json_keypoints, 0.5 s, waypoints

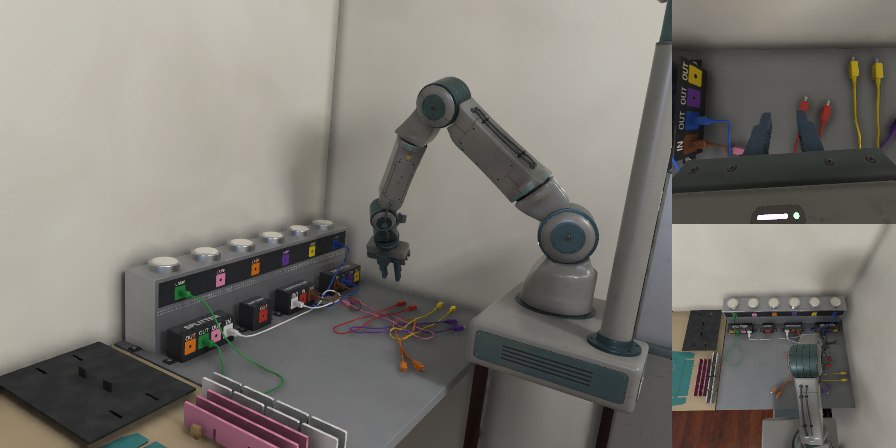R 532 -150 93, 6 -49 -87, -99 -10 -1, 30. Camera -154 1229 573, 53 -82 -22, -83 -55 8
{"arm": {"points": [524.8, -91.6, 197.3, 556.7, -148.0, 93.3, 507.1, -153.0, 92.7]}}

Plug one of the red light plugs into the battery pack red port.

{"arm": {"points": [517.2, -98.0, 164.7, 532.2, -160.6, 60.3, 483.1, -151.5, 59.8]}}
